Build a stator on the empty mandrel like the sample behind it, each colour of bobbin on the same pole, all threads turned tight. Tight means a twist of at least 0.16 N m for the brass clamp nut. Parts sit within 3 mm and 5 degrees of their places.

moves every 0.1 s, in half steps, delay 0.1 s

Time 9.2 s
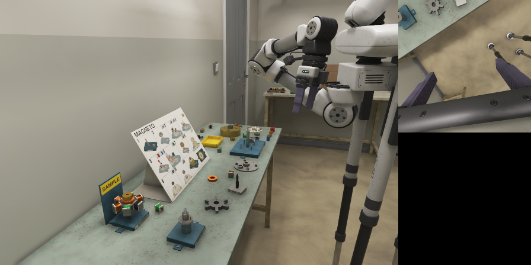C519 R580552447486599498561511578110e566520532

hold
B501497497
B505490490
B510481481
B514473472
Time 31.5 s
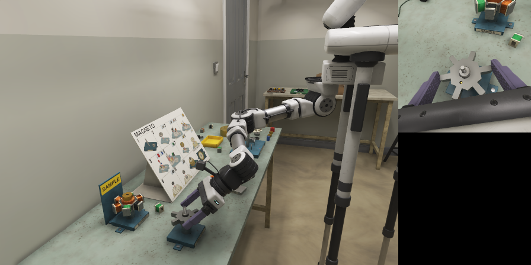C519 R487622415423563490487500599094e544579512

hold
R500500500
hold
hold
hold
R500498500
hold
hold
hold
R500500500500500500516
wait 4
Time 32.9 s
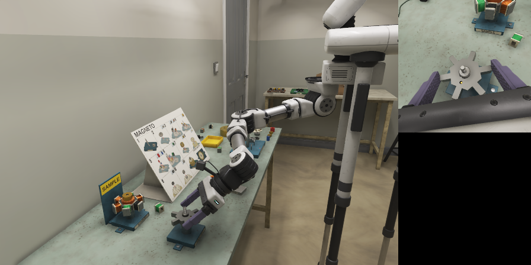C519 R487622415423563490487500599100e544579512

hold
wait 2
R500496500
R503488501500500500460
R514468502500500500460
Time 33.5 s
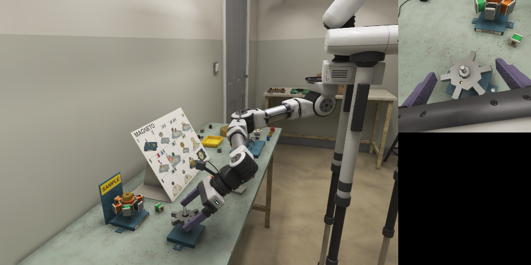C519 R487622415423563490487500599110e544579512

R530454508499498498460
R561460518492488493500
R586480533487476486460
R589490549489464485465
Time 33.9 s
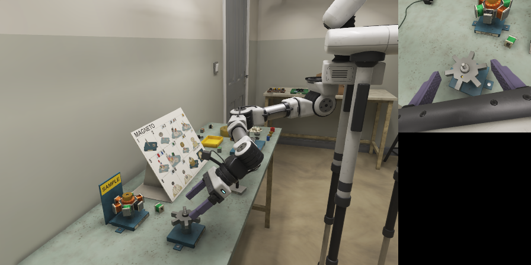C519 R494615417425564486484502599086e542576517

R580494560491456486500
R572496575497456495500
R567498588505458502500
R559500599516460510500e523480626
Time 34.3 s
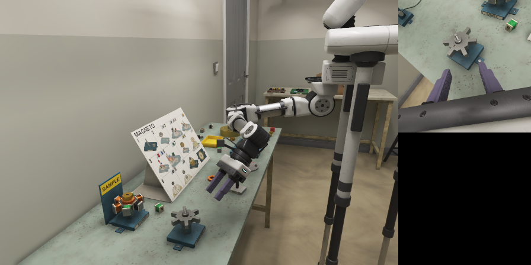C519 R510613430437568462457510590051e542579543

R547502606526464512500e527458615
R537504613532466516500e534448608
R531504616534468515500e543444612
R527508617531466510500e555444611
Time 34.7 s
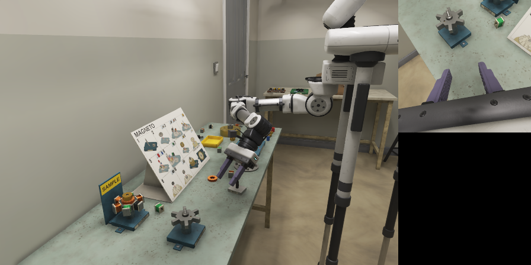C519 R520612452442569457435492576051e547572568

R525510616529462500500
R523512608519458489500
R524512599509454481500
R523512593495454476500
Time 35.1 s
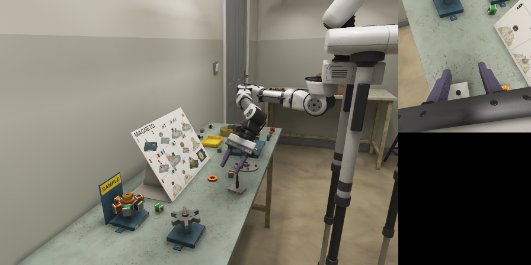C519 R526614475452576456418478552051e562561592

R521512589486460474500
R519516595483472477500
R518524597484482485500
R516542578492490493500
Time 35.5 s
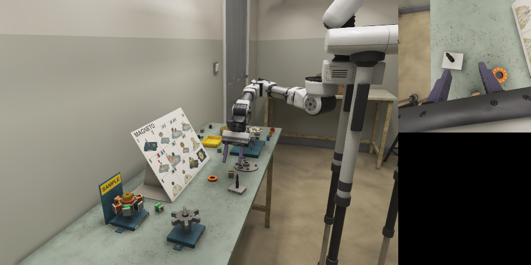C519 R530617495479578441404496528051e584560610

R513552551
R508544523
R503526507500500500500
R500512500
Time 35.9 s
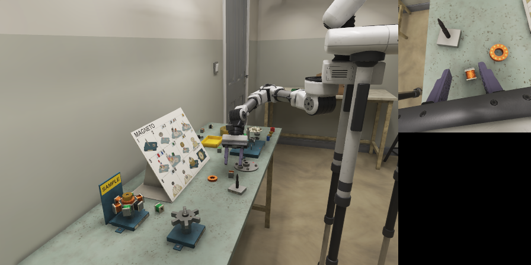C519 R533626507484577438403500524051e596568617

hold
hold
hold
R493506494
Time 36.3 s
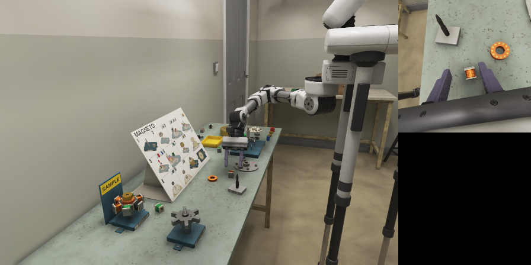C519 R533628507484577438403500524051e596569617

R486514489500498500500
R488520488499496498500
R492522493
R497524497500498500500
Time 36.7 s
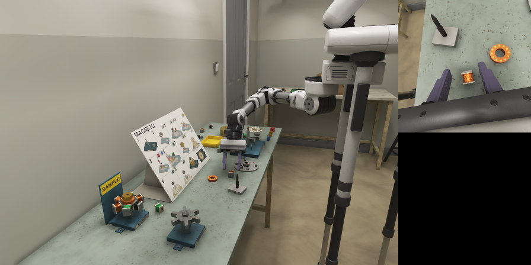C519 R531631505486577437403501522051e593571615

R497524499
R499520498
R500514500
R500508500
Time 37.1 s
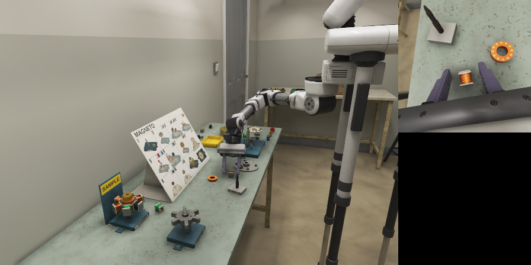C519 R530635505486577437402500522051e592574615

hold
hold
R500500500500500500460
R500500500500500500460
R500500500500500500460
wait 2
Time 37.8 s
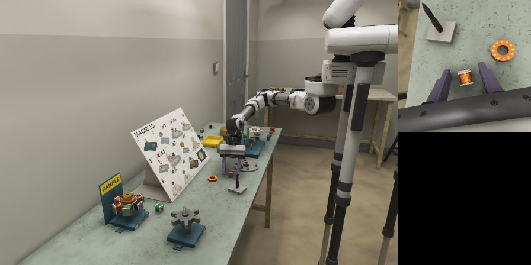C519 R530636505486577437402500522051e592574614

R500500500500500500463
hold
hold
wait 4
R500492500
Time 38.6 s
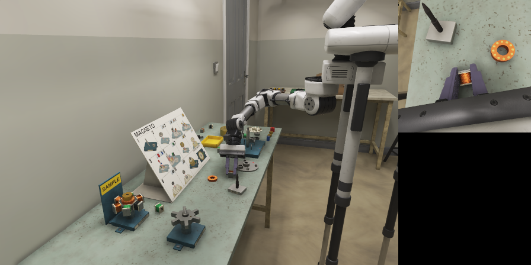C519 R530636505486577437402500522021e592574614

R500482500
R497460495503502503500
R491442486508506507500
R480436470515512519500e460428479
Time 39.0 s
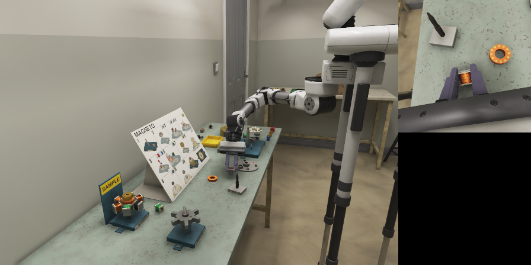C519 R530630504484577439403499523021e592572615

R468442453522520529500e436426461
R462450441523528536500e421446448
R457458436520532539500
R452460430511534539500
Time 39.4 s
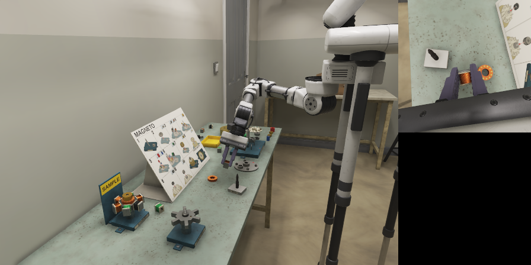C519 R523619494459579455410474536021e579558607

R451460421503534536500
R451464408491528524500
R451468399481522511500
R452472395475518498500e438534408
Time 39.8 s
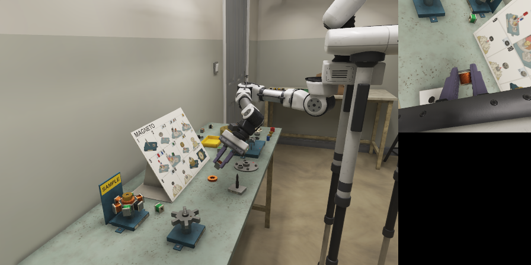C519 R514611476435568466427458554021e560561589

R454476391472514491500e448532412
R455482388471512485500e456532414
R455486388472512478500e462530412
R456490390476512471500e465518406
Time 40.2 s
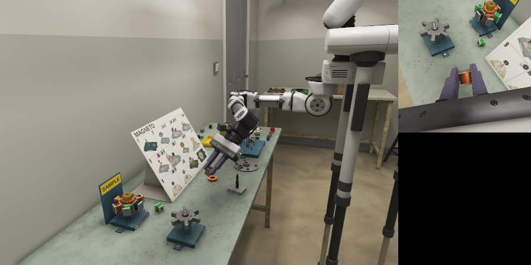C519 R504606453437566460431476568021e548567570

R457494392481512469500
R454498391487514473500
R456502395494516478500
R463512409500512487500
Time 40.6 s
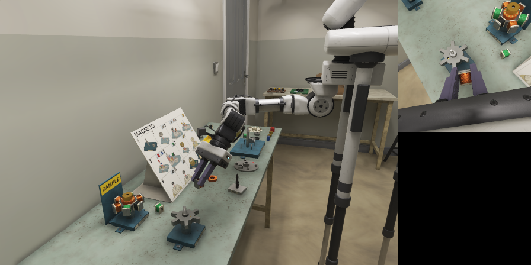C519 R495605430447573457436498576021e542570548

R468518431503506492500
R480520461
R491518486
hold
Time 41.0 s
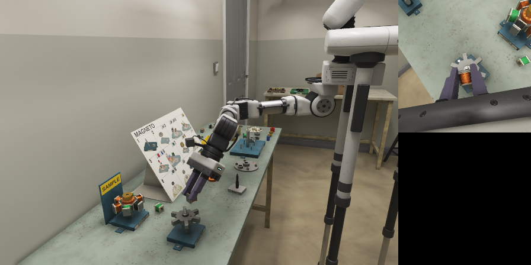C519 R490608417449577461439500579021e540570529

R499504503
hold
hold
R482502489
R464502475
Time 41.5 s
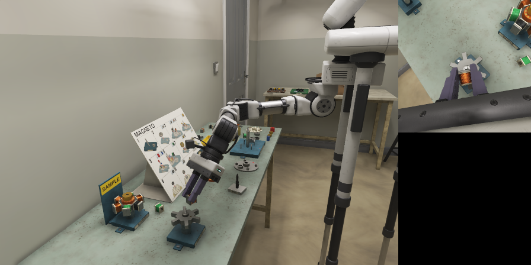C519 R490609417449577461439500579021e540571529

R452506463
R448508458
R447516461
R453522464
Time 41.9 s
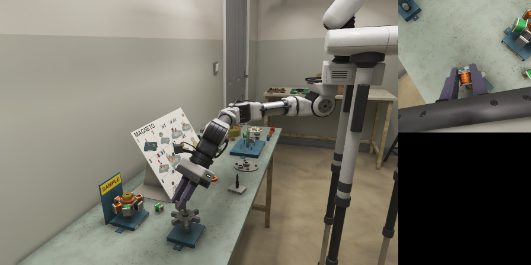C519 R481610410449577461439500579021e542571519

R463530473
R473534479
R483534488
R493532494
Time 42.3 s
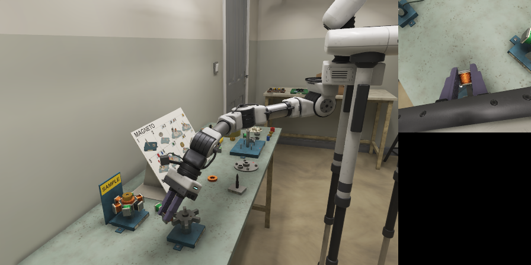C519 R473616404449577461439500579021e544573509

R497528499
R500522500
hold
hold
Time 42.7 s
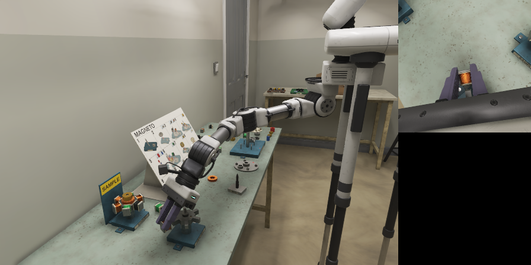C519 R472622403449577461439500579021e545576507

R500500500
hold
hold
R503498503499502498500
R507496506
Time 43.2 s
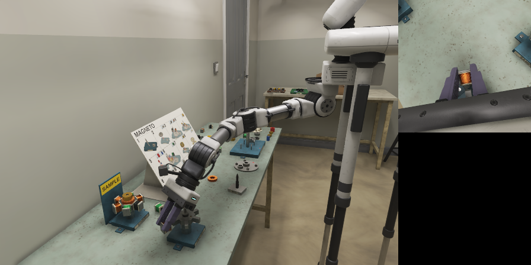C519 R472623403449577461439500579021e545576507

R507496506
R507500506
R507500506
R507500506
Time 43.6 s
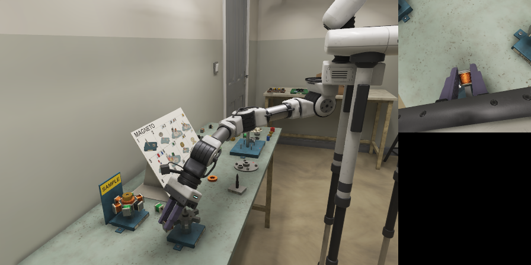C519 R474622405449577461439501580021e544576509

R507500506
R509500505
R507500506
R507500506
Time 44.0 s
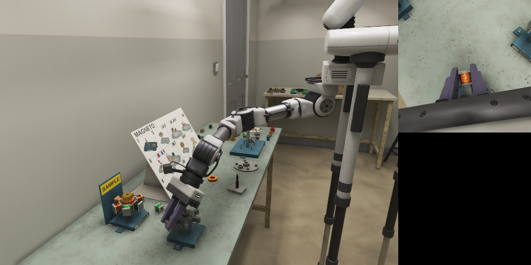C519 R475622406449577461439501580021e544576511

R507500506
R508500507
R510500507
R509500505
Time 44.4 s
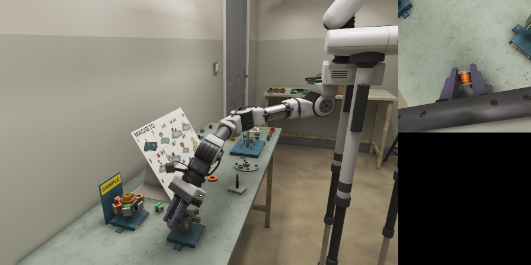C519 R477622407449577461439501580021e543576513

R507500506
R507500506
hold
hold
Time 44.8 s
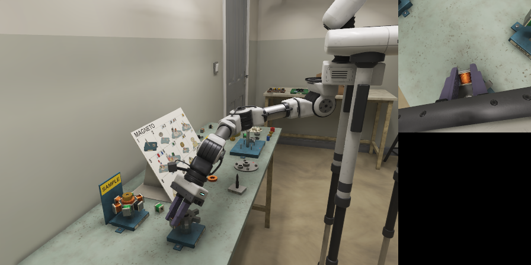C519 R478622408449577461439501580021e543577516

R504500500502500499510
R504500500502500499507
hold
hold
hold
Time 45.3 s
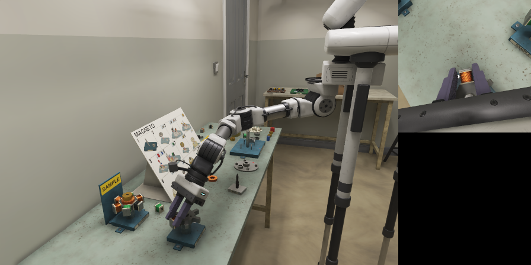C519 R479622408449577461439500580028e543576516

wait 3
R500492500
R498480501
R499452503
R501430511499500498522
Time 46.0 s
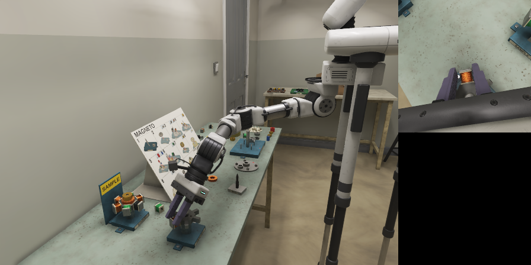C519 R478621408449577461439500580028e543576516

R503424545
R505432583497504499500
R512450611497508499500
R518466621497514497500
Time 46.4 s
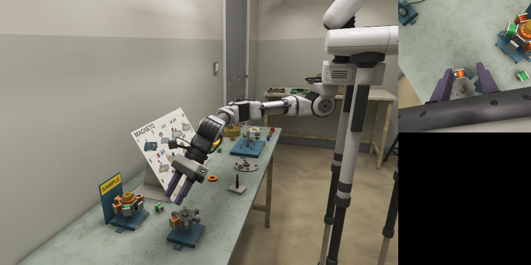C519 R479606417449577461440501580050e541569525

R522478624496518495500
R522484624495524494500
R523488626493530494500
R525492625489534496500
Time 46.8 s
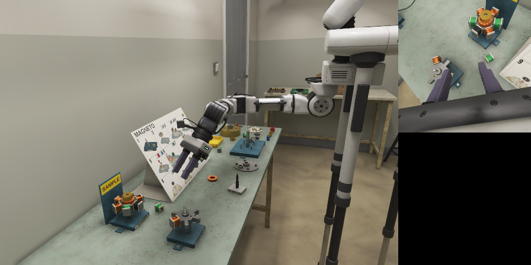C519 R483600442447577465451505587050e542568549

R525494625488536497500
R525494625484538499500
R524496623483538501500
R524498623483536506500
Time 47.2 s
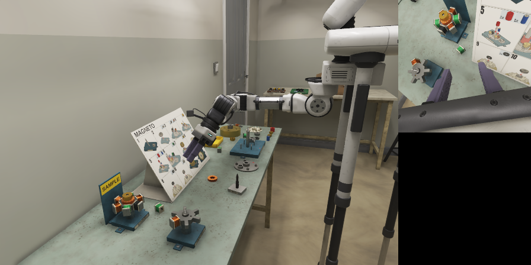C519 R488598469440575472474515595050e549570571

R525498625485536507500
R525498625485534507500
R525500625487534506500
R525502625486534504500
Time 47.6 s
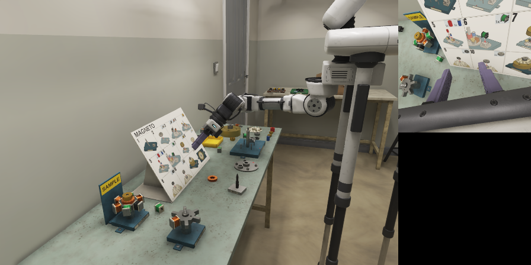C519 R493597495431569480498525597050e562577591

R523504626489534501500
R522506624491536500500
R524506623491536500500
R525508625490536498500e583518546
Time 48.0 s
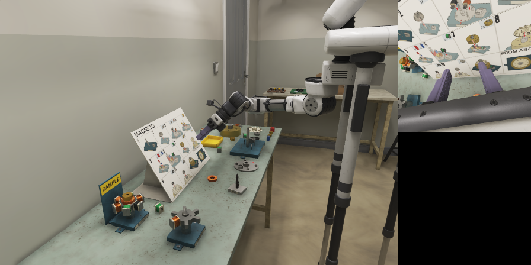C519 R497598521426567493521534592050e579583605

R521508627492536497500e584514543
R520510625493536499500e579516532
R520512625494536501500e578520526
R518512626493536499500e574518521
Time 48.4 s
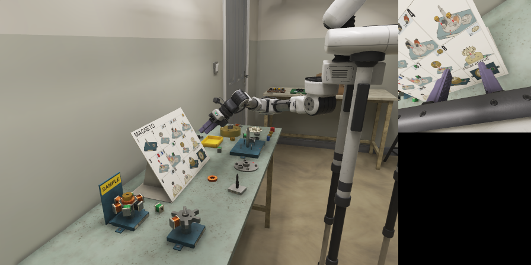C519 R502599548426567507544539581050e596587614

R518512626494538496500e563510517
R517516624497538493500
R517516622499538487500
R515518623501538484500
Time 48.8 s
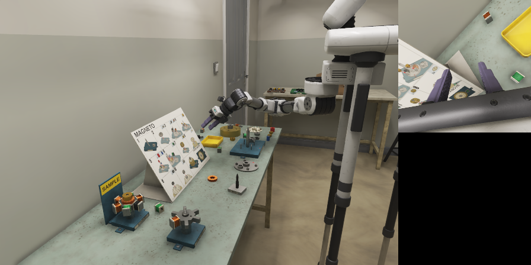C519 R506602574432570524565541564050e610590618

R513518619502540481500
R512520618504542480500
R511520614505544482500e489468505
R508522613507544481500e484444508
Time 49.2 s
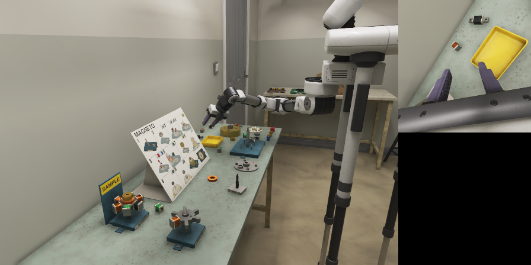C519 R508606600451577541585531543050e613587619

R503524613511544482500e474438505
R501524612516544482500e465436501
R496526610517540484500e455448494
R492526612519538485500e446452487
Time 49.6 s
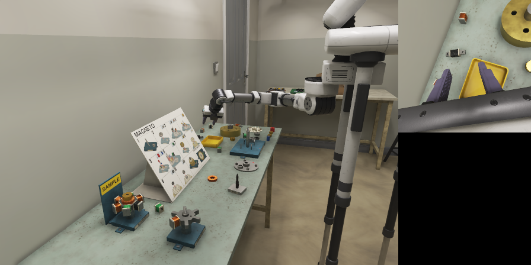C519 R509612624478578559598516515050e608576620

R485532610519532485500e436464481
R476534610519526485500
R468538607516520488500
R465542600513514490500
